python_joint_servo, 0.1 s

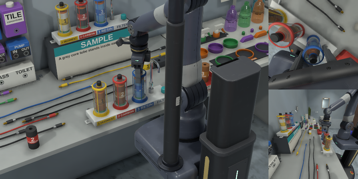R joints -7 7 117 0 56 136, 335 36 943, 0 0 -100, 78 -63 0, 57. Torso joints 461. Base. Camera -965 821 1949, 70 -41 -58, -52 -86 -2
arm.servo_j([-0.125, 0.126, 2.043, 0.004, 0.971, 2.377])
arm.gripper.move(0.057)
torso.move(0.461)
base.move(0.000, 0.000, 0.000)

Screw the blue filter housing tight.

arm.servo_j([-0.124, 0.127, 2.043, 0.003, 0.970, 2.490])
arm.gripper.move(0.047)
